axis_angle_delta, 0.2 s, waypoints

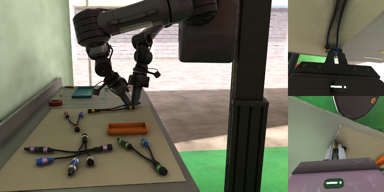R 346 -128 845, 13 26 -96, -68 72 10, 15. L 370 -104 844, -36 -45 -82, 67 -73 11, 16. Base. Camera 39 1026 1136, 22 -95 -22, -97 -22 0

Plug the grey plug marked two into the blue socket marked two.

right position: 0.0 0.0 -0.2; rotation: 0.71 0.70 0.01 0.1; gripper: 0.0
left position: 0.1 0.1 -0.2; rotation: 0.60 -0.76 0.24 0.3; gripper: 0.0
base: 0.0 0.0 0.0
